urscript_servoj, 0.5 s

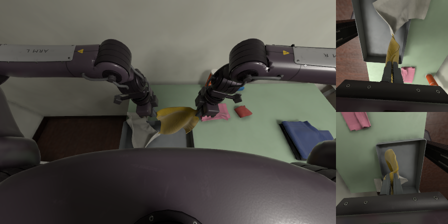R joints 108 53 -106 132 -72 8 79, 355 -138 395, 0 17 -99, -100 0 0, 5. L joints 101 41 -99 129 -72 6 89, 353 64 396, 0 -21 -98, 100 1 0, 3. Torso joints 939. Base. Head 0 62. Camera 121 -1 851, 47 0 -88, 0 -100 0
servoj([1.8801, 0.9262, -1.8472, 2.3109, -1.2607, 0.1466, 1.3853]) # right
rq_move(243) # right
servoj([1.7662, 0.7142, -1.7203, 2.2532, -1.2489, 0.0992, 1.5610]) # left
rq_move(248) # left
set_torso([0.939])
set_base([0.000, 0.000, 0.0000])
set_head([0.0008, 1.0822])

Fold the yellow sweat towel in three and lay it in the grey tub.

servoj([1.8861, 0.9207, -1.8788, 2.3500, -1.2534, 0.1116, 1.4136]) # right
rq_move(253) # right
servoj([1.7506, 0.7818, -1.7389, 2.3061, -1.2432, 0.0705, 1.5409]) # left
rq_move(255) # left
set_base([0.000, 0.000, 0.0004])
